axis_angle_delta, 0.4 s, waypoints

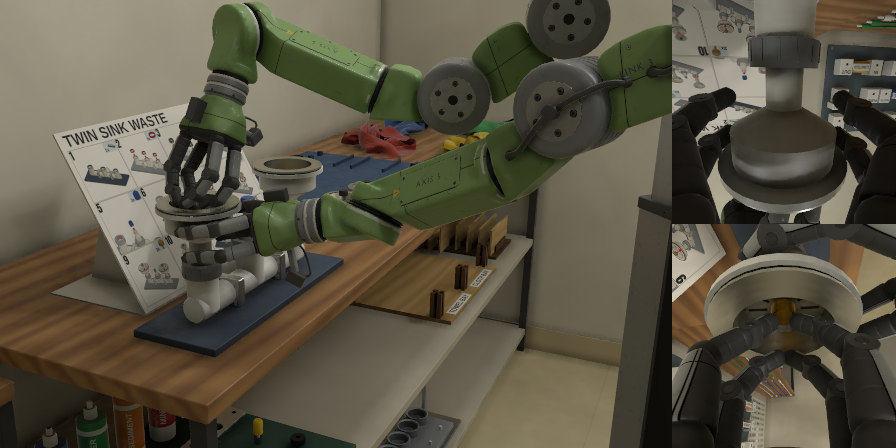R 521 -333 193, 38 27 -88, -57 82 0, 9, tips 18 -12 146, 18 13 146, -18 6 146, -18 -6 146. L 504 -335 145, 80 -56 -21, 58 82 0, 82, tips 18 49 147, 18 -49 147, -18 -52 146, -18 51 147. Base. Camera 657 705 492, -30 -90 -31, -95 32 0

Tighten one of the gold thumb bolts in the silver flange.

right position: 0.2 -0.4 -0.1; rotation: -0.01 -0.01 -1.00 16.7; gripper: 0.0; thumb: 0.0 0.7 -0.2; index: 0.0 -1.2 -0.4; middle: 0.0 -1.0 -0.5; ring: 0.0 1.1 -0.5
left position: 0.0 0.0 0.0; gripper: 8.2; thumb: 0.0 0.0 0.0; index: 0.0 0.0 0.0; middle: 0.0 4.2 -0.7; ring: 0.0 -4.2 -0.7
